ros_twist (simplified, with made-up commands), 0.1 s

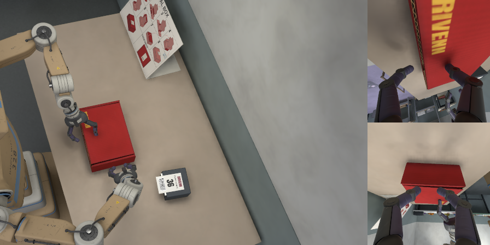R 479 -147 130, 1 62 -79, -100 2 0, 33, tips 0 -25 146, 0 25 147. L 379 36 98, 23 -43 -87, 97 -2 26, 67, tips 0 43 146, 0 -40 146. Base. Camera 284 -568 1760, 29 30 -91, 93 -33 19

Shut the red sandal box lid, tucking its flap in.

right_twist: {linear: {x: -0.003, y: -0.062, z: 0.035}, angular: {x: 0.00, y: 0.00, z: 0.00}}
right_gripper: {position: 0.009}
right_thumb: {thumb_x: 0.000, thumb_y: 0.015, thumb_z: -0.001}
right_index: {index_x: 0.000, index_y: -0.018, index_z: -0.001}
left_twist: {linear: {x: -0.006, y: -0.004, z: -0.028}, angular: {x: 0.00, y: 0.07, z: 0.00}}
left_gripper: {position: 0.066}
left_thumb: {thumb_x: 0.000, thumb_y: 0.000, thumb_z: 0.000}
left_index: {index_x: 0.000, index_y: 0.000, index_z: 0.000}
cmd_vel: {linear: {x: 0.000, y: 0.000}, angular: {z: 0.00}}
